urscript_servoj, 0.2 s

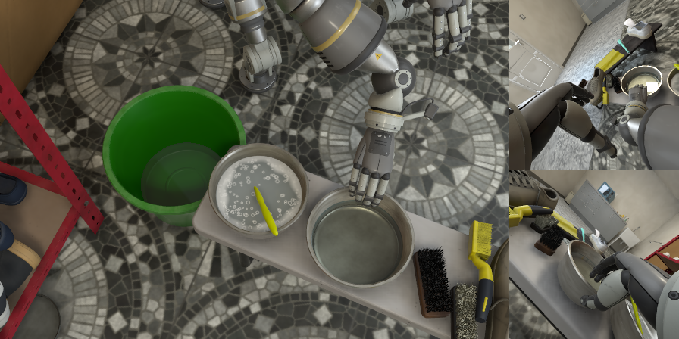R joints 58 7 -46 58 -55 -63 111, 661 -152 68, 27 -23 -94, 76 -55 35, 33, tips 13 17 105, 18 62 105, 4 63 106, -10 63 102, -23 65 91. L joints 43 -2 -49 124 -33 -92 38, 542 -51 335, 0 0 -100, -100 0 0, 81, tips 13 10 103, 18 -89 104, 3 -89 105, -11 -90 102, -24 -88 86. Torso joints 20. Camera 971 -497 1052, -40 16 -90, 40 92 -1
servoj([1.0169, 0.1289, -0.7951, 1.0059, -0.9559, -1.0997, 1.9286]) # right
rq_move(150) # right
set_thumb([0.013, 0.017, 0.105]) # right
set_index([0.018, 0.062, 0.105]) # right
set_middle([0.004, 0.063, 0.106]) # right
set_ring([-0.010, 0.063, 0.102]) # right
set_little([-0.023, 0.065, 0.091]) # right
servoj([0.7498, -0.0283, -0.8619, 2.1679, -0.5838, -1.5985, 0.6577]) # left
rq_move(0) # left
set_thumb([0.013, 0.010, 0.103]) # left
set_index([0.018, -0.089, 0.104]) # left
set_middle([0.003, -0.089, 0.105]) # left
set_ring([-0.011, -0.090, 0.102]) # left
set_little([-0.024, -0.088, 0.086]) # left
set_torso([0.020])

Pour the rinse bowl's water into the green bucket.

servoj([1.0624, 0.0786, -0.8108, 0.8262, -1.0041, -1.0450, 2.0401]) # right
set_thumb([0.013, 0.016, 0.105]) # right
set_index([0.018, 0.063, 0.105]) # right
set_middle([0.004, 0.062, 0.106]) # right
